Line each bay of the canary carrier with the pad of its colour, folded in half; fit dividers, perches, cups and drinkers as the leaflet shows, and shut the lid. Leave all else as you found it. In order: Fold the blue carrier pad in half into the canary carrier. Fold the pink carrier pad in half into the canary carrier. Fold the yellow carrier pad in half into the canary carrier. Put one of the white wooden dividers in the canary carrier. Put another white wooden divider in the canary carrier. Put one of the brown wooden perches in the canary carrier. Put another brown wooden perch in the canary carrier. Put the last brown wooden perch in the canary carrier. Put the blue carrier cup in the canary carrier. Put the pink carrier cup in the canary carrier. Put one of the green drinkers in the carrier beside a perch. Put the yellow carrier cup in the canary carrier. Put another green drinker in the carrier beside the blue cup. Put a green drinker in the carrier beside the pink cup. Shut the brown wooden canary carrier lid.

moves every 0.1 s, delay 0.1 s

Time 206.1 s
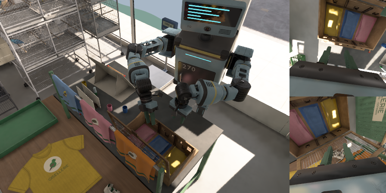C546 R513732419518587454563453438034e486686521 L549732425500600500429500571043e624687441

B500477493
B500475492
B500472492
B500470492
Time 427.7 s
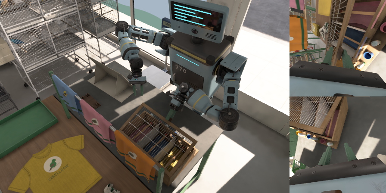C546 R493757498507587451406521525042e461685593 L539757445450564441544577546029e612717415

L505522504497500503500
L504523504497500503500
L503523504497500502500
L502523503498501502500
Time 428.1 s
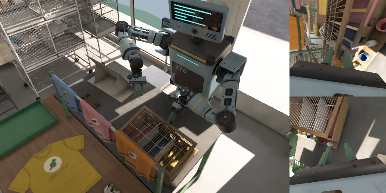C546 R493757498507587451406521525042e461686593 L541767447448559438541581542029e612724417

L502518502498500502500
L502512501
L501506500
hold
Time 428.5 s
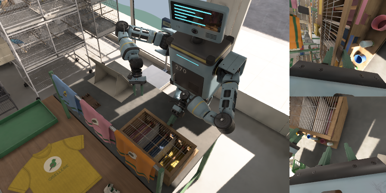C546 R493757498507587451406521525042e461686593 L542774448446556437539583540029e612730419

hold
L500503500499500501500
L500507500
L500509500e499502501
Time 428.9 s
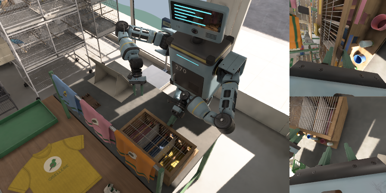C546 R493757498507587451406521525042e461686593 L542776448446555436538584539029e612731419

L500508500499500501500e498501501
L500508500
L500508501
L500506501
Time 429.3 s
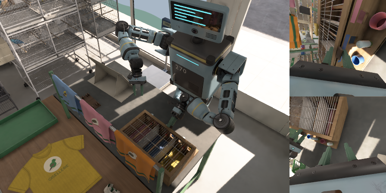C546 R493757498507587451406521525042e461685593 L542780448445554436538584538029e612732420

L500506500
L500505500
L500504500
L500503500500501500500
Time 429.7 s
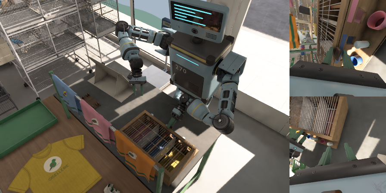C546 R493757498507587451406521525042e461685593 L542782448445553436537584538029e612733420

L500503500
L500503500500500499500
hold
hold
